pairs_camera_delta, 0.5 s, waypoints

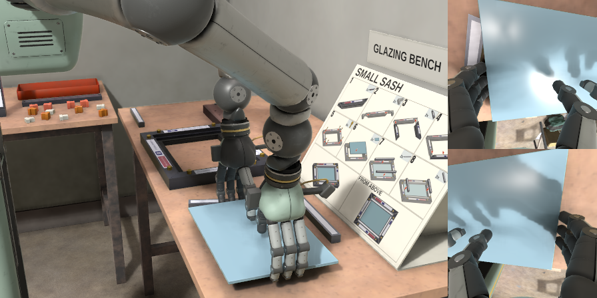R 89 175 950, -4 86 52, 29 50 -81, 104, tips 0 -59 145, 23 62 146, 0 62 146, -23 62 146. L 36 117 1109, 8 98 18, 30 15 -94, 104, tips 0 60 145, 23 -62 146, 0 -62 146, -23 -62 145. Base. Camera 548, -1 -94 -35

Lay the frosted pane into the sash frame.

R: position x=-6 y=-33 z=+7 rotation rx=+0.6 ry=+0.0 rz=+0.1 grip=-13 thumb thumb_x=+0 thumb_y=+0 thumb_z=+0 index index_x=+0 index_y=-11 index_z=+2 middle middle_x=+0 middle_y=-13 middle_z=+2 ring ring_x=+0 ring_y=-13 ring_z=+1 | L: position x=-2 y=-27 z=-10 rotation rx=-0.7 ry=+0.1 rz=-0.1 grip=-13 thumb thumb_x=+0 thumb_y=+0 thumb_z=+0 index index_x=+0 index_y=+11 index_z=+2 middle middle_x=+0 middle_y=+12 middle_z=+2 ring ring_x=+0 ring_y=+13 ring_z=+2 | base forward=+0 left=+0 turn_left=+0.0
